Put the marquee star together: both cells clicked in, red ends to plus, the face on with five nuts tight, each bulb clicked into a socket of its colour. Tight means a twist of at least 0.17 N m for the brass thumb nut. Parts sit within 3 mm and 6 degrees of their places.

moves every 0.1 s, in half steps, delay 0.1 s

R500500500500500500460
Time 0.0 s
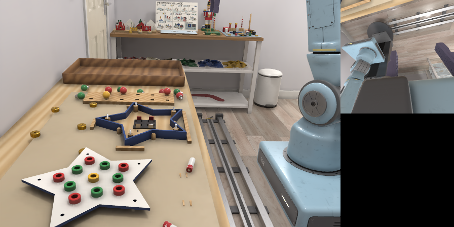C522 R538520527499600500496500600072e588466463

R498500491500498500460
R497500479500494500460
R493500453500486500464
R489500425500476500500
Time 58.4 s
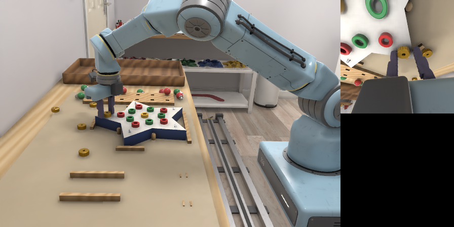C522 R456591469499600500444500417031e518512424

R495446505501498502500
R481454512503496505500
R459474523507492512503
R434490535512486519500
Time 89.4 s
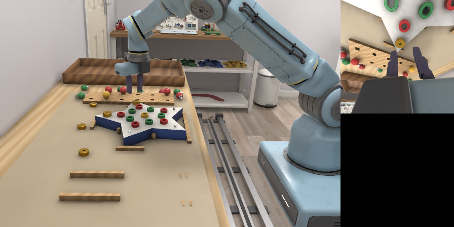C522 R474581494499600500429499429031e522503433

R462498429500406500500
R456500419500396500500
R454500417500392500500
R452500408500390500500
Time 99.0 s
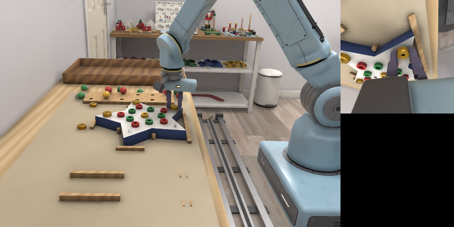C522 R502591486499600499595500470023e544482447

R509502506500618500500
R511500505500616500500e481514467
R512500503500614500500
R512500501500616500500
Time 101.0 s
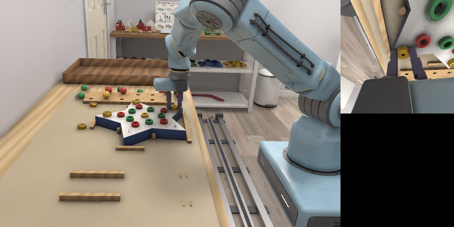C522 R508592486499600500403499475023e525505414

R501500515500400498500e529448552
R491500510500394500500e535442560
R487498509500390502500
R486498507500392502500
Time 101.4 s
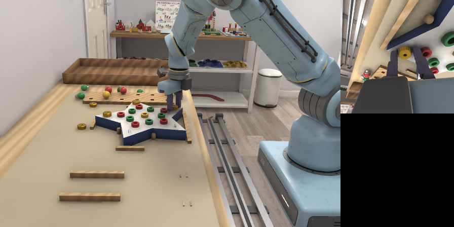C522 R507592488499600500446500416031e530496423

R487500503500394500500
R485500501500392500500
R486500499500392500500
R487500495500394500500
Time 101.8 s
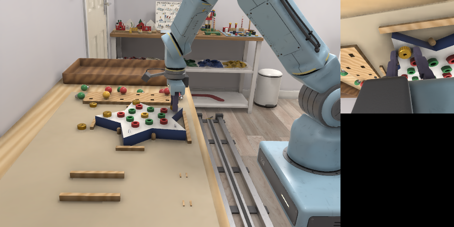C522 R504592489499600500524500403031e536488434

R488500491500392500500
R490500489500392500500
R493500488500392498500
R495500486500394498500
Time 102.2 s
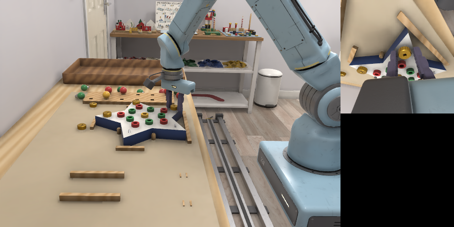C522 R502592487499600500587501451031e540484442

R497500487500394500500
R501500486498392500500
R503500486500392500500
R505500487500394500500
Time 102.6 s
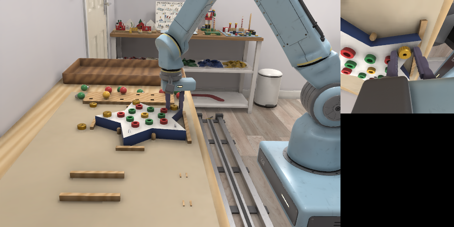C522 R501592484500600500595500531031e545481449

R509498488500394500500
R513500491500394500500
R512500493500394500500
R513500497500392500500
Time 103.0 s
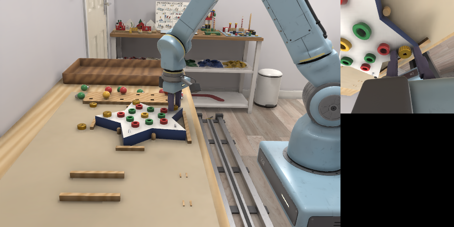C522 R503591482499600500544500590031e550479455

R515500499500394500500
R514500501500394500500
R514500503500392500500
R513500507500394500500
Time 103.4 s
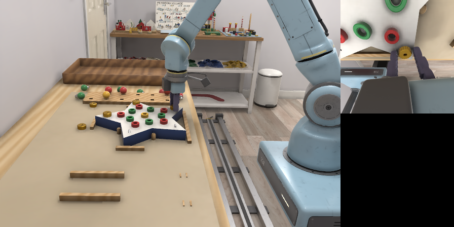C522 R506592482500600500465500594031e554478462

R512500509500390500500
R507500512500392500500
R505500514500398500500
R499500512498410500500
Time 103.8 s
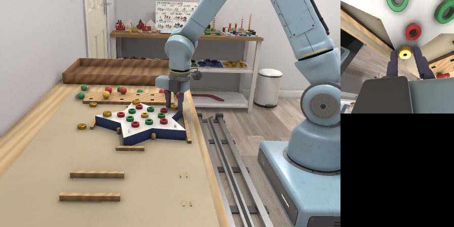C522 R508591484500600501408500538031e558478469

R496500507498432500469
R497500503500462500500
R500500502
hold
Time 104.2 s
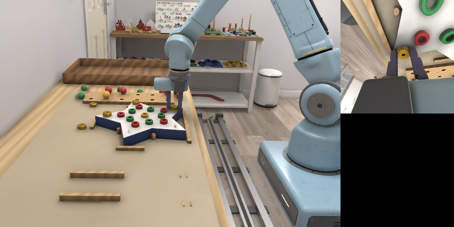C522 R508591485500600500400500497024e560479475

hold
hold
hold
hold
R500502498500528500500
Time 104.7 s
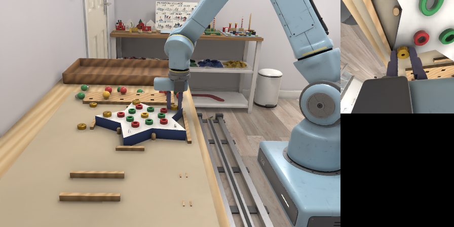C522 R508591485500600500400500497023e560479475

R499502494500558500500
R498502491500584500500
R498502491500600500500
R494502490500610500500
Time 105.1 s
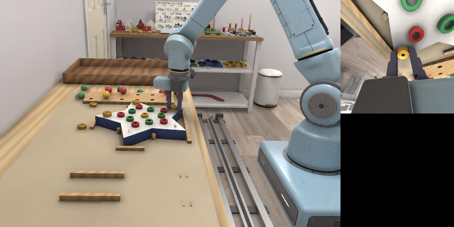C522 R508591484500600500406500534023e559478471

R494502492500610500500
R491502494500612500500
R491502496500610500500
R490502498500610500500
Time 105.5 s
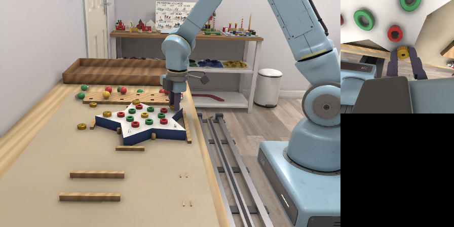C522 R506591483500600500461500592023e555478464

R490502500500610500500
R491502502500612500500
R491502504500612500500
R492502506500612500500
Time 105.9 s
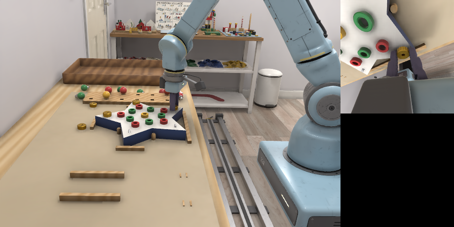C522 R504591483499600500541501591023e551479457

R494502507500610500500
R496502509500610500500
R498502510500610500500
R500502510500610500500
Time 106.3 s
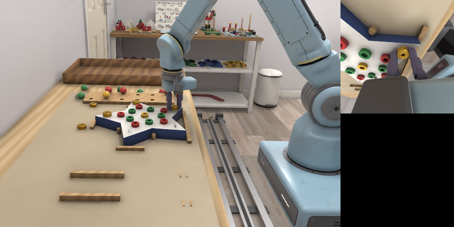C522 R502592484499600500595501531023e546481450

R502502511500610500500
R504502509500610500500
R506502508500608500500
R509502506500608500500
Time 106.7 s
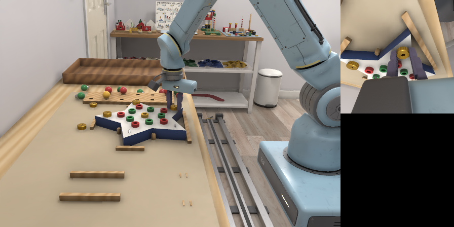C522 R502592487499600500587501451023e541483443

R509502506500612500500
R509502504500610500500
R510502502500608500500
R511502498500608500500
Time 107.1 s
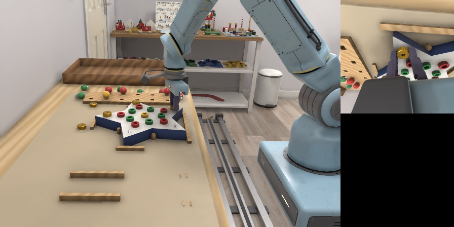C522 R504592488499600500523500403023e537488435

R511502497500610500500
R510502494500610500500
R508502494500610500500
R506502491500608500500
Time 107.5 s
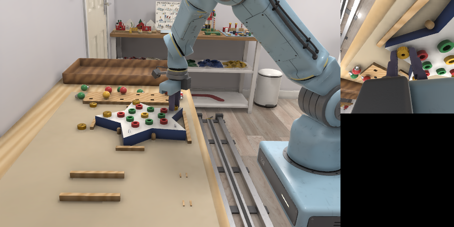C522 R506592488499600500444500417023e531494425

R506500491500606500500
R504500493500590500500
R502500492500572500500e472558456
R501500496500540500500e477548468
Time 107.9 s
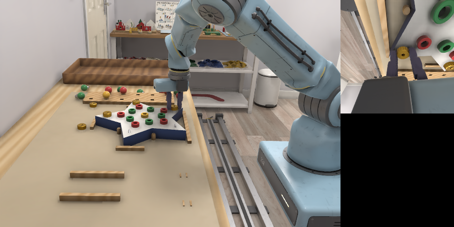C522 R508592486499600499402499479023e525504415

hold
hold
R500500500502498500510
R500500500502494500508
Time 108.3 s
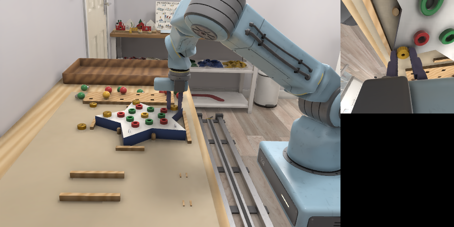C522 R508592485499600499400499497023e522510411

R503500505500470500500
R504500509500442500500
R501500513500414500500
R495500511500396498500
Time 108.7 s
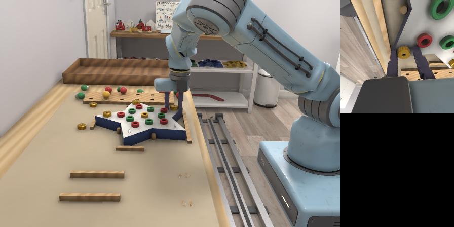C522 R508592486499600500403499474031e524507413

R491500512500386500500
R487498509500386500500
R486498507500386500500
R485500503500384500500
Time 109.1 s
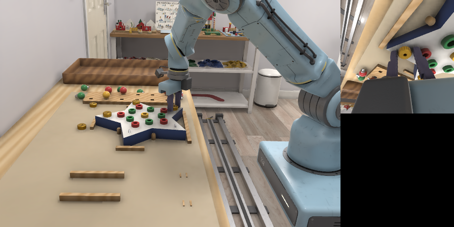C522 R507592489499600500452500412031e529496424

R485500501500386500500
R486500499500386500500
R487500495500386500500
R488500491500386500500
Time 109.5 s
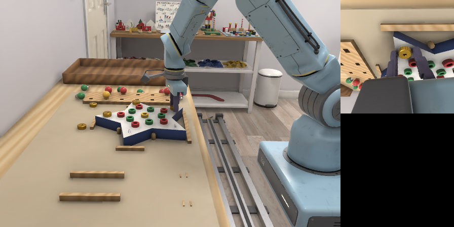C522 R503592489499600500536501407031e535489434

R491500487500388498500
R493500486500386498500
R495500486500388500500
R499500485498386500500
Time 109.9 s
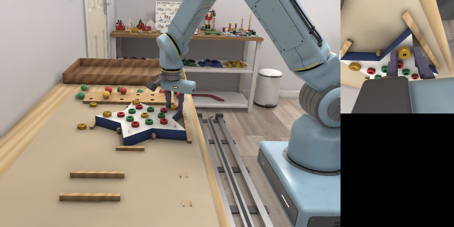C522 R501592486499600500594501466031e540484442

R504500484500386500500
R506500485500386500500
R507500487500388498500
R511500490500384498500
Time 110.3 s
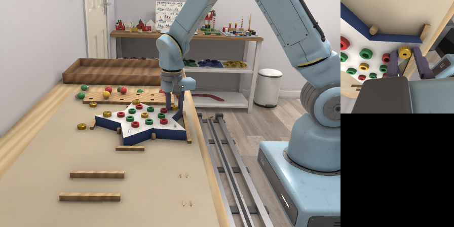C522 R502592483499600500587501549031e546481449

R512500493500386500500
R514498495500388500500
R515500497500388500500
R516500500500386500500
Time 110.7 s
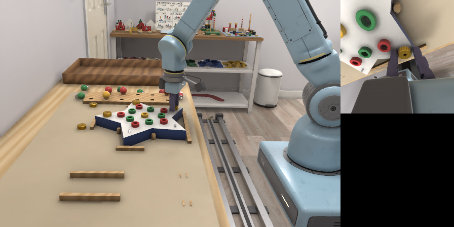C522 R504592482500600500519500598031e551479456

R515500506500386500500
R513500507500386500500
R512500511498386500500
R509500513498390500500
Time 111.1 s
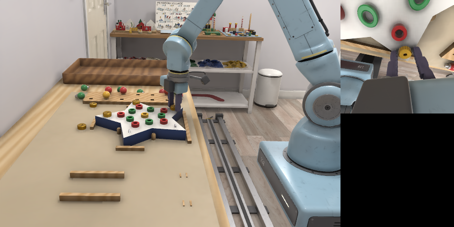C522 R507592482499600501437499578031e556478464

R502500511500408500500
R496500509500430500469
R497500505500460500500
R500500502500486500500
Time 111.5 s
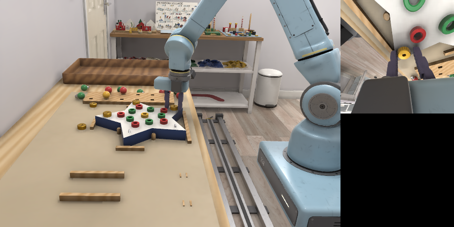C522 R508592485500600500402500519031e559478471

hold
hold
hold
hold
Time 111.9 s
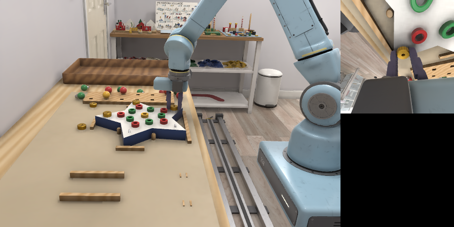C522 R508592485500600500401500513023e559479472

hold
R501500496500528500500
R499500494500560500500
R498500491500588500500
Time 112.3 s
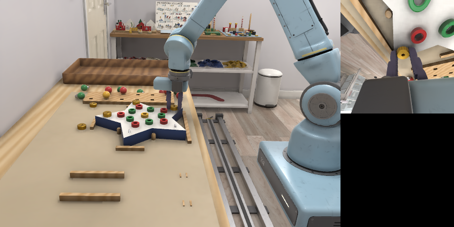C522 R508592485500600500402500521023e559478471

R496500491500606500500
R492500492500614500500
R491500494500616500500
R489500495500618500500
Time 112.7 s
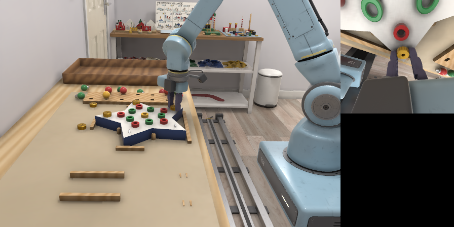C522 R507592483500600500441500581023e555478464

R490500498500614500500
R490500500500616500500
R489502503500614500500
R490502506500616500500
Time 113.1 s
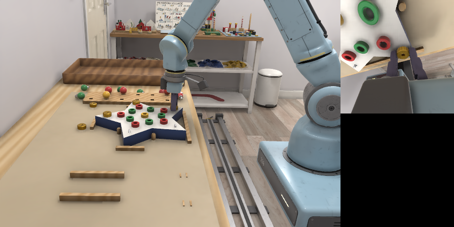C522 R504592482499600500524500597023e551479457

R492502506500616500500
R494502509500614500500
R496502509500616500500
R499502512500616500500
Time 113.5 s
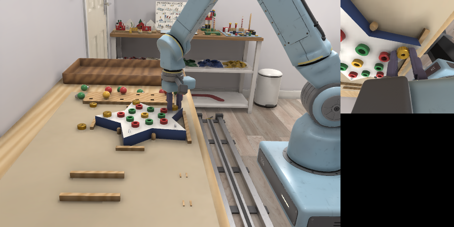C522 R502592484499600500590501544023e546481450

R502500511500616500500
R503500511500616500500
R506500510500616500500
R508500508500614500500e472522456
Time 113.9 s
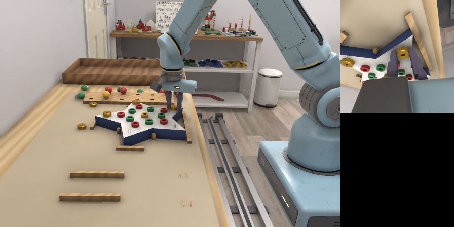C522 R502592486499600500591501460023e541484442

R509500506500612500500
R511500505500616500500
R512500503500616500500
R512500501500614500500
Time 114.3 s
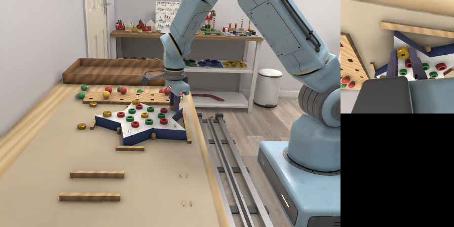C522 R504592488499600500528500404023e535489433

R511500498500614500500
R512500495500614500500
R510500494500612500500
R508500494500596500500
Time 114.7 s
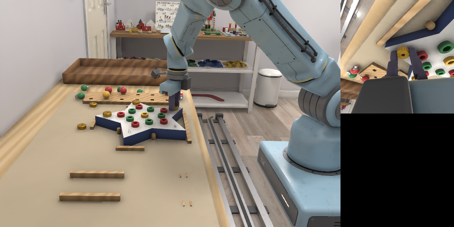C522 R506592488499600500445499416023e529497422

R504500493500574500500
R503500495500554500500
R501500496500538500500
R500500498500526500500
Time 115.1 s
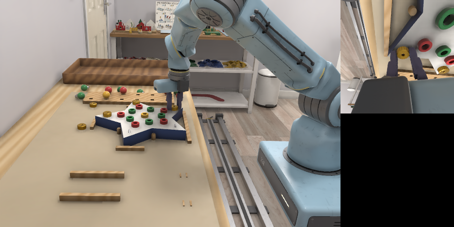C522 R507592486499600500408499461023e525505415

R500500498500518500500
R500500498500510500500
hold
R500500500500502500500
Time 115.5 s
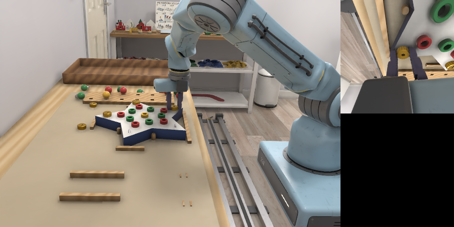C522 R508592486499600500403499475023e524507413

hold
R500500500500502500510
R500500500500502500508
hold
hold
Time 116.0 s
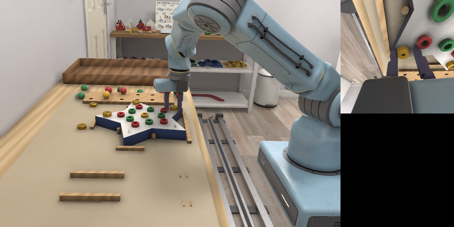C522 R508592486499600500403499476031e523507413

hold
R502492500
R506480501
R504458501
R496444499500496500500
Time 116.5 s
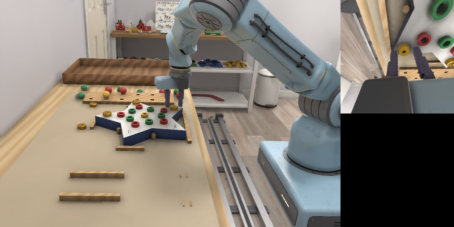C522 R508589486499600500403499476031e524506413

R477454494500480498500
R453472489500460498503
R422488483500434500500
R396496477500414500500
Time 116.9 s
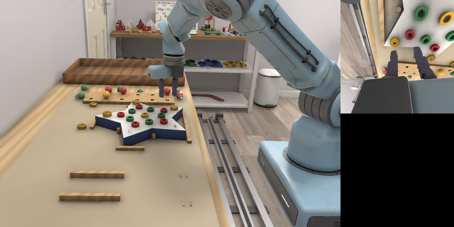C522 R501580484500600500411500455035e529500413

R381500471500402500500
R372500467500396500500
R369500464500394502500
R369502462500398500500
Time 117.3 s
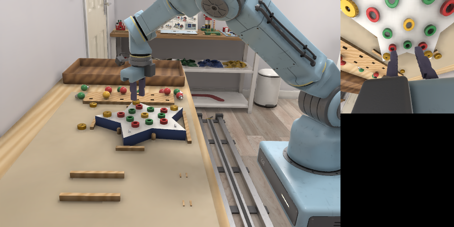C522 R475580478500600500465500406034e527501419

R376504462498402500500
R384510462498408500500
R392526463500412502500
R400550463500418502500
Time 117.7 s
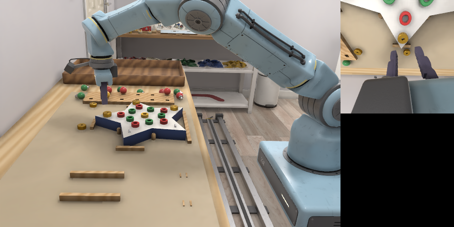C522 R448581469500600500536500407034e518509428

R421556469500436500500
R449546480500460500500
R474530490500478500500
R490514498
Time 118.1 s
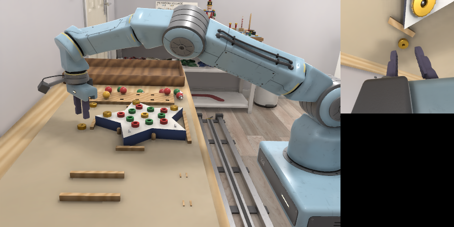C522 R434591463500600500571500430034e510525435

R498502500500498502500
hold
hold
R500502500
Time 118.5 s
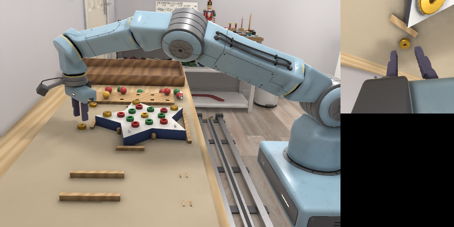C522 R433592463499600500573501431034e509526436

R500506500
R500512500
R500522500
R500530500
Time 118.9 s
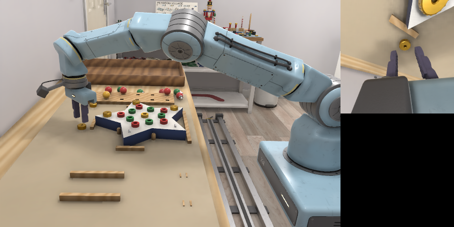C522 R433594463499600500572501431034e509527435

R500530498
R500524498
R505514497
R507506496500500500466
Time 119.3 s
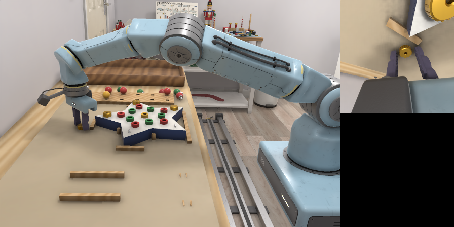C522 R433599463499600500572501431034e508529435

hold
hold
hold
hold
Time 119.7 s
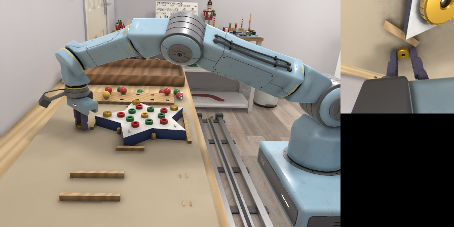C522 R434600462499600500572501431024e508528434

hold
hold
R500500500
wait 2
R500486500
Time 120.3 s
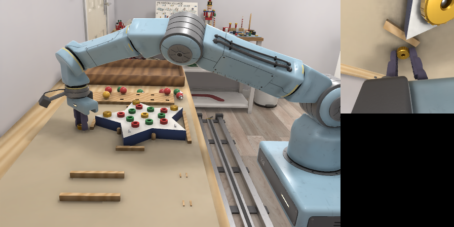C522 R434600462499600500572501431023e508528434

R500468500500496500500
R507444498500482500500
R516432494499464498500
R529442491500438498500
